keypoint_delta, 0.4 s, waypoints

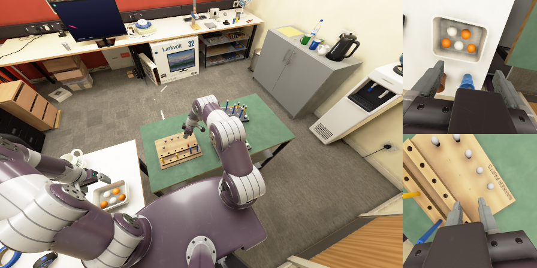R -111 826 542, -34 94 2, 7 0 100, 32. L -513 710 168, 0 100 0, 92 0 38, 94. Base. Camera 1700, 0 83 55, 100 0 0

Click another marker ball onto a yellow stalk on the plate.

R350554493476493520492492517 L500500500499500500499500500 B500500500
